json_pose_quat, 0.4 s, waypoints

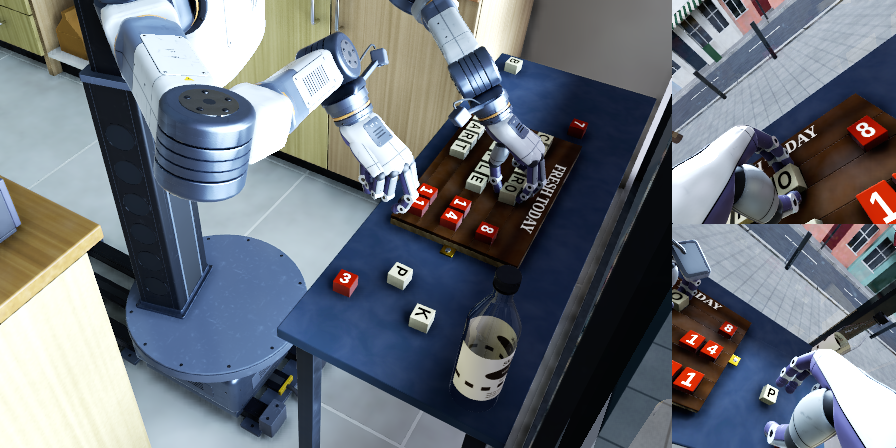R 429 -204 894, 0 0 -100, 92 -38 0, 42, tips 15 18 125, 24 75 125, 6 76 125, -10 40 66, -21 39 59. L 626 -15 797, 4 -7 -100, -97 26 -5, 26, tips 15 -26 124, 23 -67 125, 7 -67 125, -10 -43 57, -22 -41 52. Base. Camera 557 -987 1588, -18 70 -69, 96 28 3
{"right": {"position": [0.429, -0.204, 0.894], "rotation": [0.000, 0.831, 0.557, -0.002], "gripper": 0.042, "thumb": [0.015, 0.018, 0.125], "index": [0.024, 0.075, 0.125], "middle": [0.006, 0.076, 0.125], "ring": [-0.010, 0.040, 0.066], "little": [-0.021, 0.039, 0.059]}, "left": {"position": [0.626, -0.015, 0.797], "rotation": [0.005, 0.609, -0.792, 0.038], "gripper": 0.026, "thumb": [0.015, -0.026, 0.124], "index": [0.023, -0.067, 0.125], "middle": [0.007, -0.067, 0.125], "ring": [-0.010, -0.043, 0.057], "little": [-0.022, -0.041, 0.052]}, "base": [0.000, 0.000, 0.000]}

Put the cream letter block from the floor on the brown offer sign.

{"right": {"position": [0.429, -0.205, 0.894], "index": [0.024, 0.076, 0.125], "little": [-0.021, 0.040, 0.059]}, "left": {"position": [0.628, -0.017, 0.791], "rotation": [0.001, 0.610, -0.793, 0.003], "gripper": 0.012, "thumb": [0.016, -0.035, 0.122], "index": [0.023, -0.063, 0.124], "middle": [0.007, -0.063, 0.124]}}
